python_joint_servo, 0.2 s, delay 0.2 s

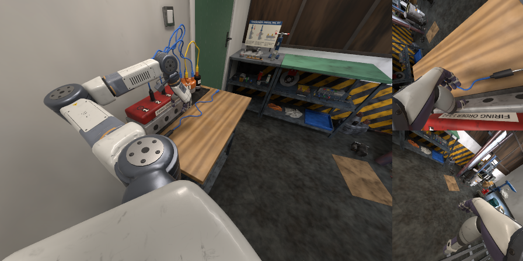R joints 76 34 -61 109 51 -98 61, 574 -116 138, 0 0 -100, 100 0 0, 96, tips 15 -12 123, 21 106 124, 4 106 125, -13 107 122, -28 104 102. L joints 89 121 -79 109 96 -81 -54, 255 628 108, -17 43 -89, -75 53 40, 35, tips 15 -22 125, 21 -72 125, 4 -72 125, -13 -73 122, -27 -74 109. Torso joints 565. Base. Head 64 43. Camera 86 74 481, 32 65 -69, 90 -44 0
right.servo_j([1.331, 0.599, -1.061, 1.902, 0.884, -1.711, 1.064])
right.gripper.move(0.096)
right.move_thumb(0.015, -0.012, 0.123)
right.move_index(0.021, 0.106, 0.124)
right.move_middle(0.004, 0.106, 0.125)
right.move_ring(-0.013, 0.107, 0.122)
right.move_little(-0.028, 0.104, 0.102)
left.servo_j([1.555, 2.107, -1.379, 1.901, 1.671, -1.411, -0.945])
left.gripper.move(0.035)
left.move_thumb(0.015, -0.022, 0.125)
left.move_index(0.021, -0.072, 0.125)
left.move_middle(0.004, -0.072, 0.125)
left.move_ring(-0.013, -0.073, 0.122)
left.move_little(-0.027, -0.074, 0.109)
torso.move(0.565)
base.move(0.000, 0.000, 0.000)
head.move(1.117, 0.756)

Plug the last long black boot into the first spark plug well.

left.servo_j([1.616, 2.186, -1.453, 1.868, 1.931, -1.544, -1.184])
left.move_little(-0.028, -0.075, 0.109)
